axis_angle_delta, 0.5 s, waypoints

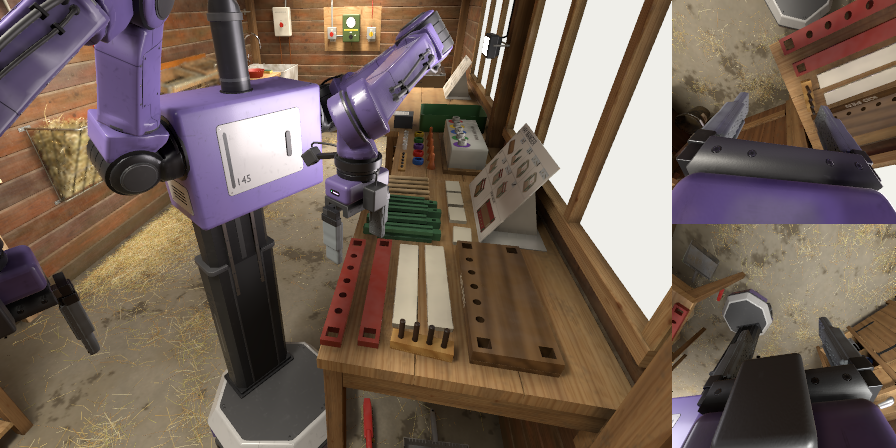R 368 -458 328, 0 0 -100, 0 -100 0, 94. L 423 -28 300, 0 0 -100, 0 100 0, 94. Base. Camera 752 -389 638, -61 58 -53, 70 72 -2

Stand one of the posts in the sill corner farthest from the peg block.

right position: 0.1 0.0 0.0
left position: 0.0 0.0 0.0
base: 0.0 0.0 14.0
